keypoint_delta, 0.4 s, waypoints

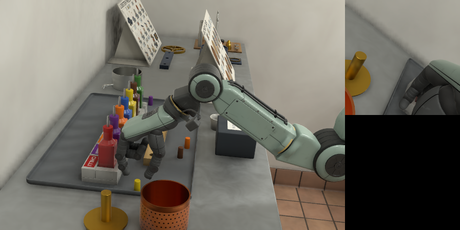R -47 532 890, -5 100 0, -99 -5 10, 17, tips 19 31 148, 20 82 150, 8 52 89, -14 49 80. Base. Camera 594, 3 40 92, 100 -6 0

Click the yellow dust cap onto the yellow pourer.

R500522500492500501507501499t500505500i500493500m500500500r500500499 B500500500
